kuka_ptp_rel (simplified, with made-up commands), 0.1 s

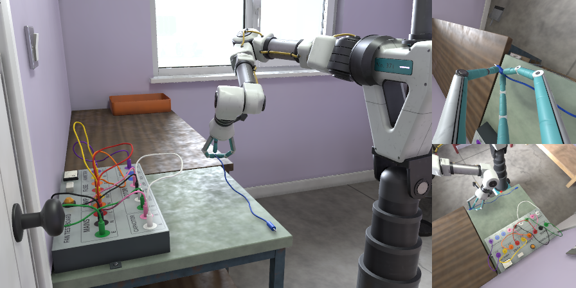R joints 112 67 -134 141 67 -107 -3, 371 -447 64, -8 -63 -77, 18 75 -64, 10, tips 0 -20 199, 7 0 196, -7 0 196. Torso joints 308. Base. Camera 767 720 474, -31 -91 -29, -95 32 -1

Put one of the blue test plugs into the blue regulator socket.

PTP_REL {A1 1.46, A2 1.78, A3 2.24, A4 -1.24, A5 2.12, A6 1.64, A7 -1.89}
GRIP(11.7)
